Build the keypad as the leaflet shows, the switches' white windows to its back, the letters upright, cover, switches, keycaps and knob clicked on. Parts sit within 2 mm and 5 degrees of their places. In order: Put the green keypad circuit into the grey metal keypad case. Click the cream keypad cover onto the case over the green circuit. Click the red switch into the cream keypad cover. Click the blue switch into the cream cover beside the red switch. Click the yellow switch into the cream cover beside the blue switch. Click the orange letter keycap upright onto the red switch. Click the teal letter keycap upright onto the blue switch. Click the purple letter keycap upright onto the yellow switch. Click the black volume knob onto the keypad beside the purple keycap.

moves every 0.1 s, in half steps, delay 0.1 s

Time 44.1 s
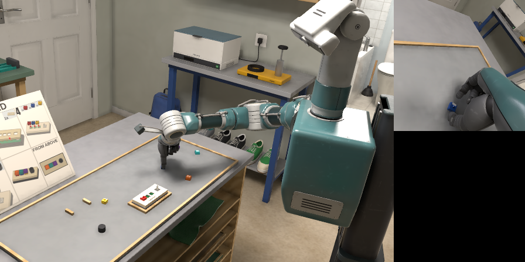C526 R480678559499600502487498599014t515526624i515567625m507544574r490540566l479539560e560632568

R501504498t500504500i500495500
Rt499504500i500495500
Rt499504500i500495500
Rt500504500i501495500
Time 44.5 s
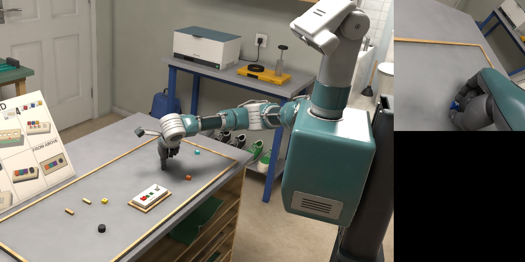C526 R480680559499600502487498599006t515531624i516561626m507544574r490540566l479539560e560632568

Rt500504500i501495500
Rt500502499i500497499
Rt501506498i501493497m500500498r500500498l500500498
Rm500500497r500500497l500500497
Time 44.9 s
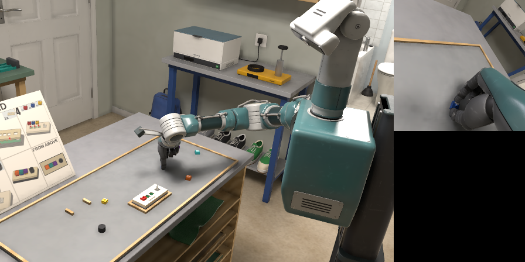C526 R480679559499600502487498599004t515532625i516558626m507544574r490540566l479539560e560632568

Rt501508498i501493498m500500497r500500497
Rm500500497r500500497l501500497
Rm500500497r500500497
R501492498m500500497r500500497l500501498
